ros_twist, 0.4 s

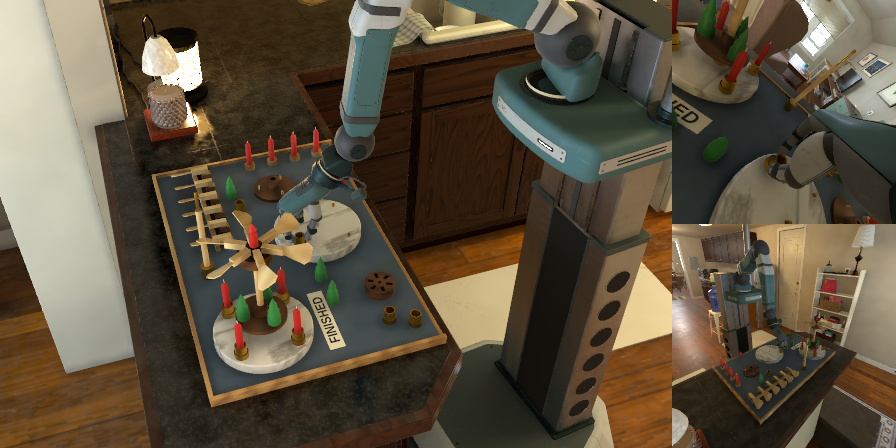R 547 -114 980, 0 -2 -100, 97 -23 1, 7, tips 15 32 124, 16 62 125, 7 45 63. Base. Camera 955 994 2008, -31 -70 -65, -91 41 -1

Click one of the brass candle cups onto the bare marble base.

twist: {linear: {x: -0.001, y: 0.000, z: -0.003}, angular: {x: 0.00, y: 0.00, z: 0.00}}
gripper: {position: 0.000}
thumb: {thumb_x: 0.000, thumb_y: 0.000, thumb_z: 0.000}
index: {index_x: 0.000, index_y: 0.000, index_z: 0.000}
middle: {middle_x: 0.000, middle_y: 0.000, middle_z: 0.000}
cmd_vel: {linear: {x: 0.000, y: 0.000}, angular: {z: 0.000}}
